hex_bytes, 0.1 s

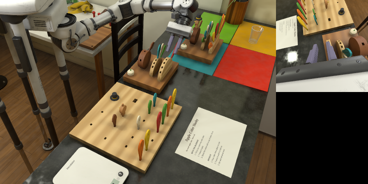R 167 662 992, -34 71 -62, -87 0 49, 26. Base. Camera 844, 1 68 73, 100 -2 0

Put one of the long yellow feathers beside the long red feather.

8E37B58B580C76E80AC36800800800
